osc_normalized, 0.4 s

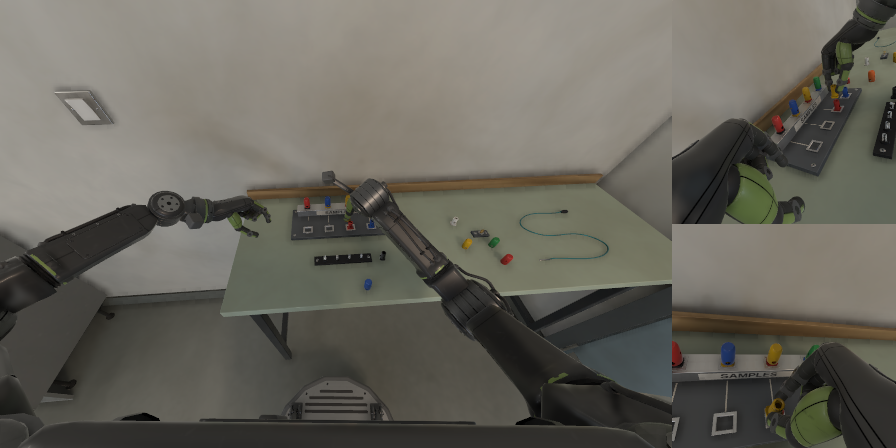R 580 -33 84, 13 31 -94, 91 -40 -1, 4, tips 15 31 125, 16 56 126, 6 44 67, -10 41 60, -21 40 54. L 520 220 93, 0 -45 -89, -77 57 -29, 22, tips 15 -21 124, 15 -73 125, 6 -44 74, -10 -40 66, -21 -39 60. Base. Camera 102 3 579, 66 0 -75, 1 -100 0

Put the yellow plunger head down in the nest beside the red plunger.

[0.011, 0.329, -0.160, -0.001, -0.001, -0.216, 1.00, 0.000, 0.000, 0.000, 0.000, 0.000, 0.000, 0.000, 0.000, 0.000, 0.000, 0.000, 0.000, 0.000, 0.000, 0.000, 0.000, 0.002, 0.000, 0.000, 0.000, 0.000, 0.54, 0.000, 0.000, 0.000, 0.000, 0.000, 0.000, 0.000, 0.000, 0.000, 0.000, 0.000, 0.000, 0.000, 0.000, 0.000, 0.000, 0.000, 0.000]
